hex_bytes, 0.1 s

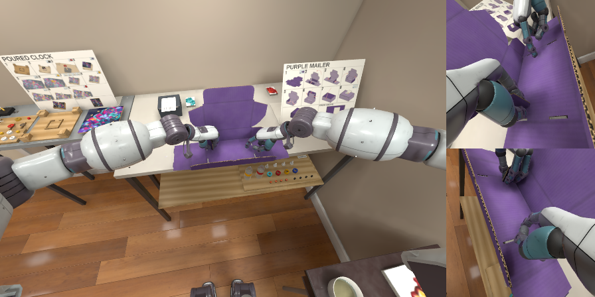R 191 641 468, 6 100 -7, -77 9 63, 0, tips 44 96 117, 38 141 147, 7 50 81. L -60 636 500, 4 98 20, -84 14 -53, 0, tips 20 -48 152, 29 -66 155, 6 -67 155. Base. Head -4 53. Camera 1511, 0 80 61, 100 0 0

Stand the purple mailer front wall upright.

7CD7B87B37A37FA7C4FFF80080080080E7EE80580080080082280F80D80680E805FFF800800800800800800800800800800800800800800
